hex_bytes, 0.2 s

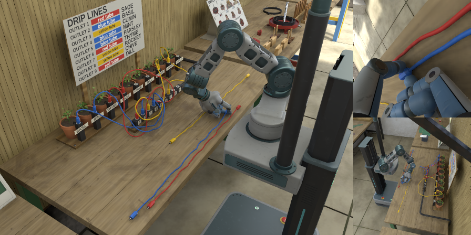R 215 910 1326, 60 74 29, -75 42 51, 4, tips 0 -28 161, -17 0 122, 0 -4 145, 23 0 94. Base. Camera 916, -1 58 82, 100 1 0

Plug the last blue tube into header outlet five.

7F87FA7F0800800800FFF800800800800800800800800800800800800800800800
